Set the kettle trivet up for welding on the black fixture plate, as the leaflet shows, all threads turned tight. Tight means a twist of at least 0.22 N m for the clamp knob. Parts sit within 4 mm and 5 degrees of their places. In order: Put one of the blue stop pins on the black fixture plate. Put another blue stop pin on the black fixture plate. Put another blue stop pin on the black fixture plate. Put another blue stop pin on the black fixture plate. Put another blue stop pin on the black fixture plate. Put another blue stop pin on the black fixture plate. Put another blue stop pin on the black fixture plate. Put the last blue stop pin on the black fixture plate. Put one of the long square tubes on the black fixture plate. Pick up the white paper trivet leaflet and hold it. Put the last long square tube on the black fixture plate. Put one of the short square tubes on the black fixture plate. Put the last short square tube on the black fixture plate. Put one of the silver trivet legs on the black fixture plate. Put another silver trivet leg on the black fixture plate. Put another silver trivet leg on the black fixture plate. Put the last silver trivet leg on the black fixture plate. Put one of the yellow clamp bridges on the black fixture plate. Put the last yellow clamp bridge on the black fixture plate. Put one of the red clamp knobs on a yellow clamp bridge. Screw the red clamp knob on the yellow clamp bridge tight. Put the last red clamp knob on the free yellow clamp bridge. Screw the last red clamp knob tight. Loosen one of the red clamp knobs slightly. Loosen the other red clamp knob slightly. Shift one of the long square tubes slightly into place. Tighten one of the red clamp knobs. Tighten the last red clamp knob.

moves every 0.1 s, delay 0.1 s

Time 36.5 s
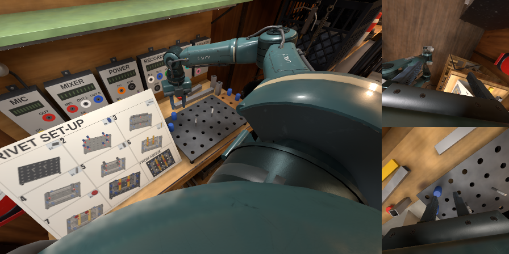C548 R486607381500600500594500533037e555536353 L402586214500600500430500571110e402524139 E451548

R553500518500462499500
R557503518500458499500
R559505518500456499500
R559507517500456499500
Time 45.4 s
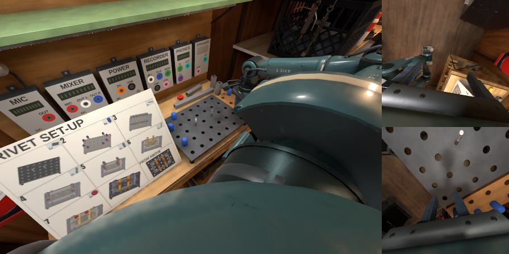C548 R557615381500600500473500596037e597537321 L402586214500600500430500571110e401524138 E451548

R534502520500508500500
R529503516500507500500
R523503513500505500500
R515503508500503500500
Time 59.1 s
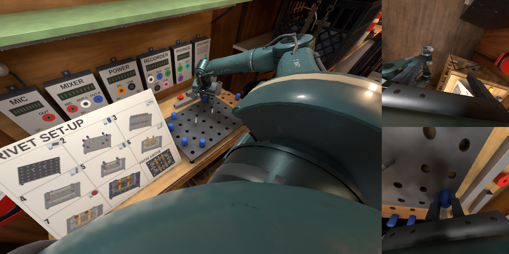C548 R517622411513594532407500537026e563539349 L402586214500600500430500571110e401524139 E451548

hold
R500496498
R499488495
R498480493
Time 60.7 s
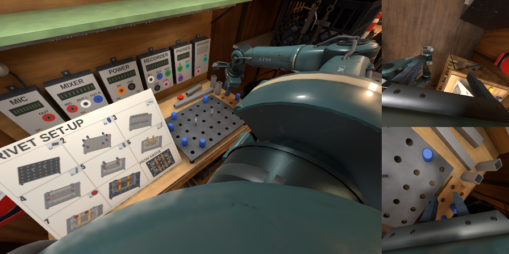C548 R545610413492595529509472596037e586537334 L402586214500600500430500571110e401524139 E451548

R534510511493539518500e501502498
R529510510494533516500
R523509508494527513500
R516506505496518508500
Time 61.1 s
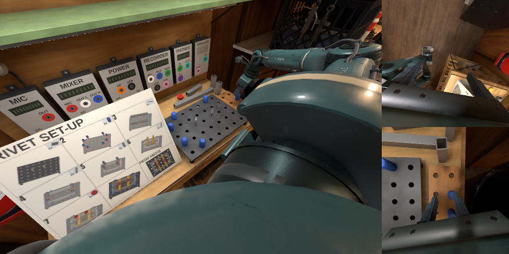C548 R560614418481594528567492574037e587538333 L402585214500600500430500571110e401524139 E451548

R507503502498508503500
hold
hold
hold
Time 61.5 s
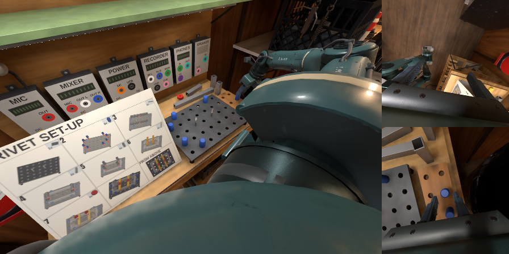C548 R564616419479594527579500562037e586538334 L402585214500600500430500571110e402524139 E451548

hold
R499504501
R498509502
R497513503
R496515504
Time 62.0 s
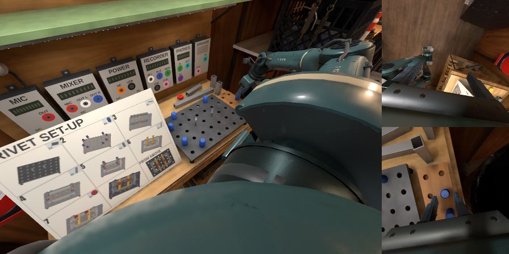C548 R563618419479594527578500562037e584538336 L402585214500600500430500571110e402524139 E451548

R496516504
R497513505
R498508503
R499504501500500500463
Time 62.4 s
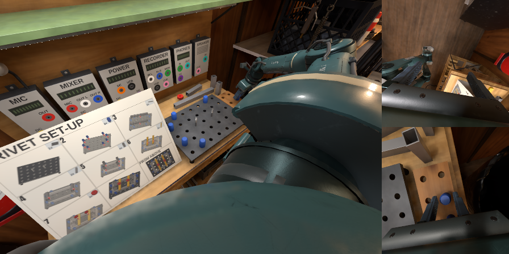C548 R562624421479594527578500562037e580538339 L402585214500600500430500571110e402524139 E451548

hold
R500501500
hold
hold
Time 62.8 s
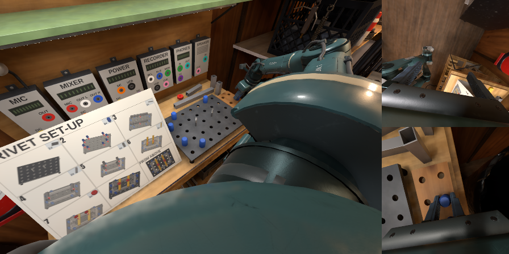C548 R562625422479594527578500562024e579539340 L402585214500600500430500571110e402524139 E451548

hold
R500500500
R500495500
R500489500
R500482500
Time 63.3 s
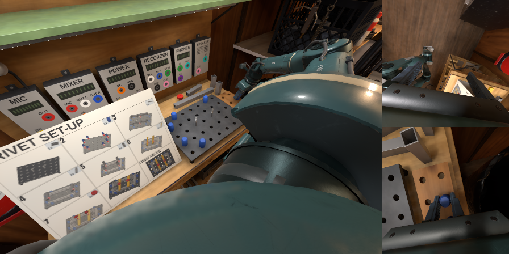C548 R562623421479594527578500562024e580538339 L402585213500600500430500571110e401524138 E451548

R499479498
R496481485500504500500
R492485471500508500500
R489487460500512500500
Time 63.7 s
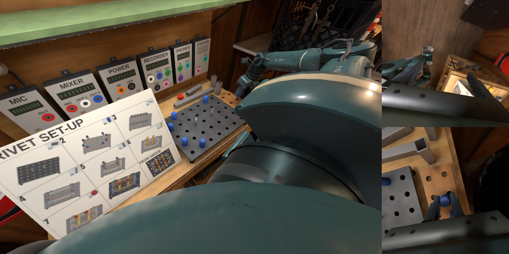C548 R560615415481594528582500557024e589537331 L402585213500600500430500571110e401524138 E451548

R487490452500515500500
R485494447500516500500e525494466
R484498445500517500500e520497469
R484502445499517500500e515496473
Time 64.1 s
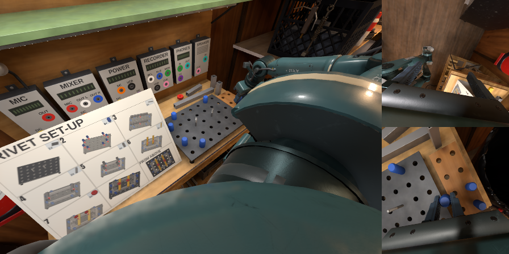C548 R555612396488594532592499539024e598535319 L402585213500600500430500571110e401524139 E451548

R485506448499515501500e510496480
R487510456500513501500e507499485
R489511465500511501500
R494507480499506501500
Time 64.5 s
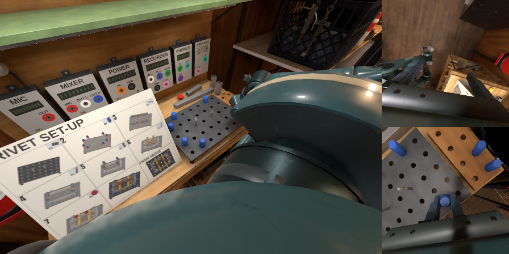C548 R549615375494594535598499518024e603534309 L402585214500600500430500571110e401523139 E451548

hold
hold
R500500500
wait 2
R500503500
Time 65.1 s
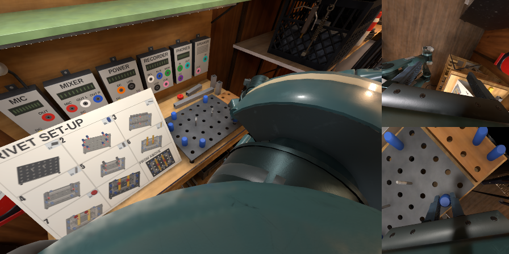C548 R548616372495594534599500515024e604534308 L402585214500600500430500571110e402524139 E451548

R500506500
R500509500
R500511500
R500508500
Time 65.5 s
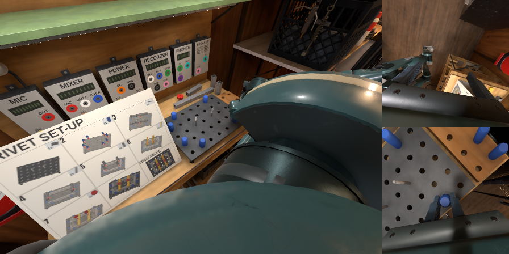C548 R548619372495594534599500515024e603534309 L402585214500600500430500571110e401524139 E451548

R500504500
hold
hold
R500501500500500500513
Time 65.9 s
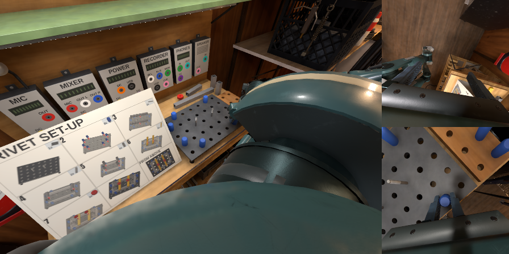C548 R548621372495594534599500515024e603534311 L402585214500600500430500571110e402524139 E451548

hold
hold
hold
R500498500
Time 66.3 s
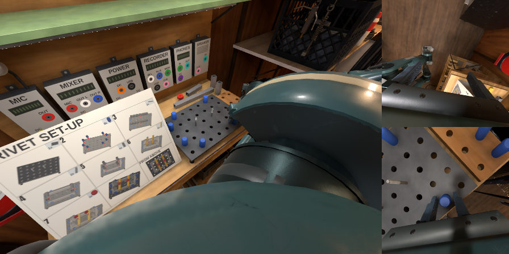C548 R548621372495594534599500515037e603534311 L402585214500600500430500571110e402524139 E451548

R500491499
R501484497
R501477495
R502473497499501500500
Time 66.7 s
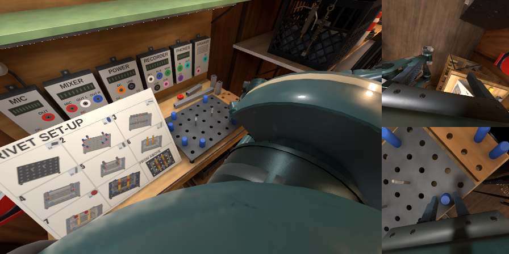C548 R548616371495594534599500515037e604533307 L402585214500600500430500571110e402524139 E451548

R508478507497504501500e502499494
R514487519494508502500e499505503
R519496530492512502500
R522503538490514502500
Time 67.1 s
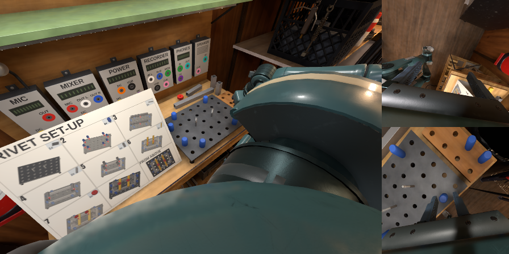C548 R553608376496596529600503506037e604534308 L402585214500600500430500571110e401524139 E451548

R525507542489515502500
R527510544488516501500
R527512544489517500500
R525513541490516499500
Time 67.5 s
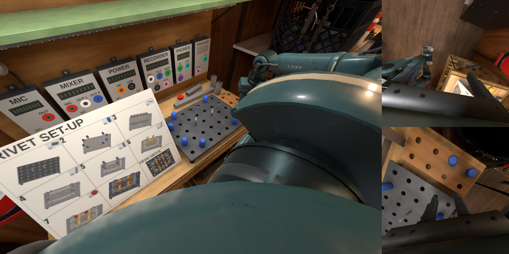C548 R564612395498599512598504482037e594535325 L402585214500600500430500571110e401524139 E451548

R521511535491513499500
R517509528494510499500
R510505516497506499500
hold
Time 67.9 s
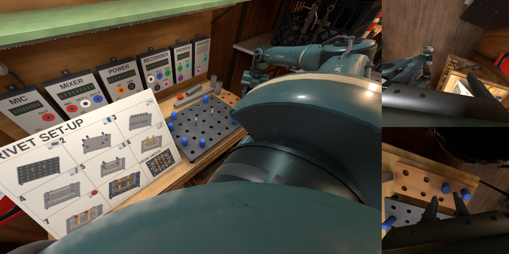C548 R571616408499600500593501464037e582537338 L402585214500600500430500571110e402524138 E451548

hold
R501500500
hold
hold
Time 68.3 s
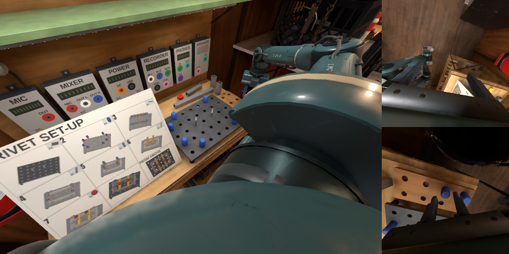C548 R572616409500600500593500463037e582537338 L402585214500600500430500571110e401524138 E451548

hold
R500507500
R500515501
R500521501
R500521500
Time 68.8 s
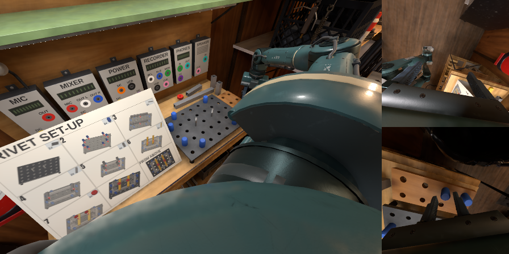C548 R572619409500600500593500464037e580538339 L402585214500600500430500571110e401524139 E451548

R500514499
R501506500
hold
hold
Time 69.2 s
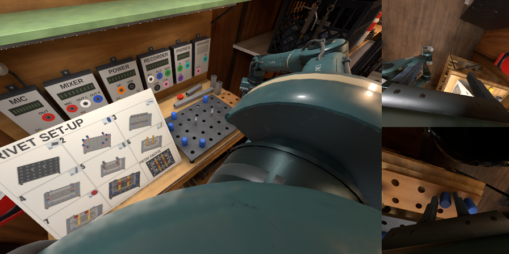C548 R572626409499600500593500463037e578539341 L402585214500600500430500571110e401524139 E451548

R500500500500500499463
hold
hold
hold
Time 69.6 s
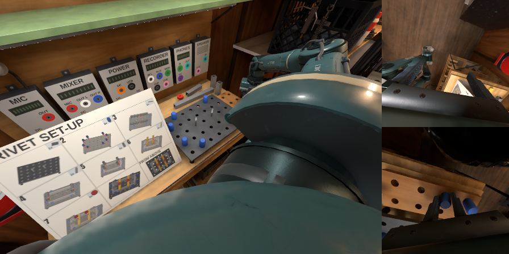C548 R572626409500600500593500464025e578539341 L402585214500600500430500571110e402524139 E451548

R500499500
R500494500
R500488500
R500483500
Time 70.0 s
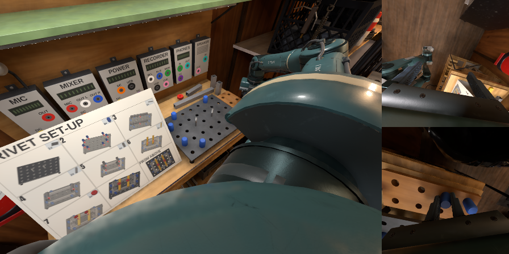C548 R572624409500600500593500463024e579538340 L402585213500600500430500571110e401524138 E451548

R497479500
R485481499
R471484498
R459489498
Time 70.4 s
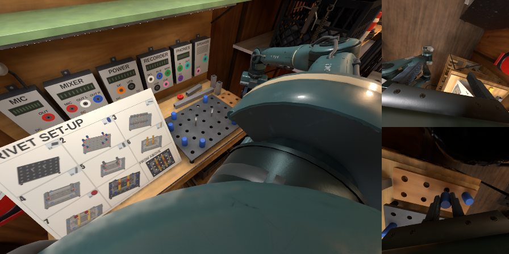C548 R569617409500600500593500463024e581537338 L402585214500600500430500571110e401524139 E451548

R452493499500500501500
R450498498
R451503498
R456507498e482500513
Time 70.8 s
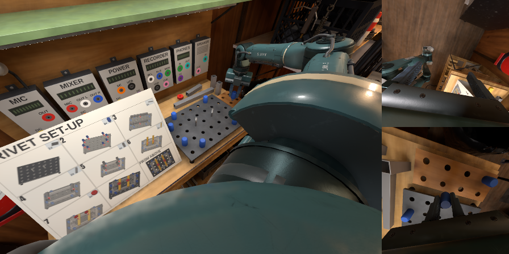C548 R547614408500600500593500463024e576538342 L402585213500600500430500571110e401524139 E451548

R465508499e483498512
R481505500
R494501500
hold
